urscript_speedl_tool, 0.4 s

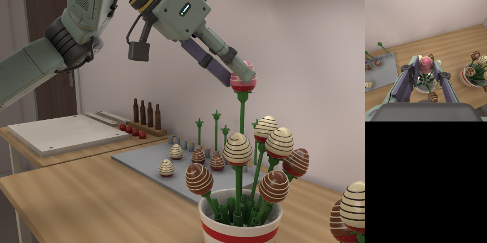R 76 50 515, 72 66 24, 33 -1 -95, 32. Base. Camera 358, 0 24 97, 100 1 0

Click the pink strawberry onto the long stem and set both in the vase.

speedl(in_tool([-0.034, -0.002, 0.026, 0.01, 0.02, 0.02]), a=5)
rq_move(198)
set_base([0.000, 0.000, 0.000])
